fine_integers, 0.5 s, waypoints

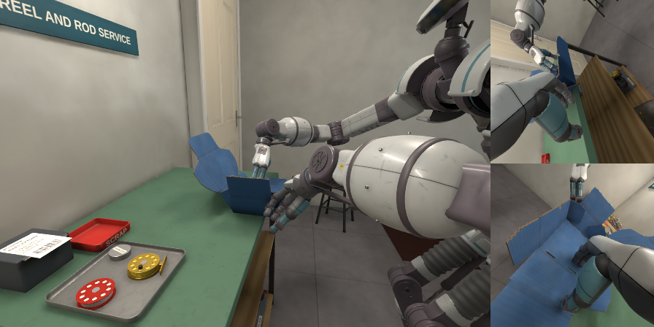R 697 -127 843, 16 1 -99, 3 100 1, 89, tips 19 3 153, 28 113 154, 6 112 154. L 589 222 869, 59 12 -80, -20 98 0, 55, tips 21 -20 153, 30 -96 155, 5 -96 155. Base. Camera 518 856 1211, 23 -94 -27, -97 -23 -1
69681,-12672,84270,516,29846,170,8906,1934,287,15295,2768,11263,15427,566,11203,15424,58858,22249,86915,-2511,24842,783,5527,2144,-2015,15303,2985,-9605,15454,482,-9559,15506,0,0,0

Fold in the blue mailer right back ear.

67681,-19475,86636,462,30885,30,11900,2127,-1346,15255,2975,12905,15409,562,12993,15492,56834,20543,91617,-286,27046,-3,5155,2146,-2414,15303,2985,-9305,15454,592,-9326,15392,-16,-6,-5
